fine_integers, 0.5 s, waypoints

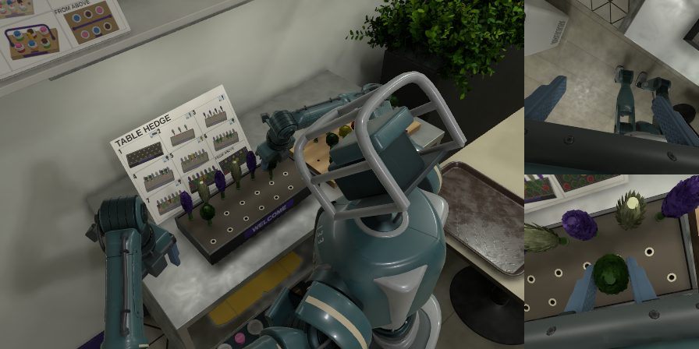R 448 -258 998, 32 -11 -94, -32 -95 1, 37. L 361 297 1184, 1 0 -100, 0 -100 0, 110. Base. Camera -81 519 1897, 41 -57 -71, -84 -53 -6
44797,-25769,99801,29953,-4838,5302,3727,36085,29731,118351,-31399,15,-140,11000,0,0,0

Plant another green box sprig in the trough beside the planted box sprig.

49809,-11842,100134,29987,-4711,5303,2764,36078,29724,118310,-31409,15,-136,11000,-4,-9,0
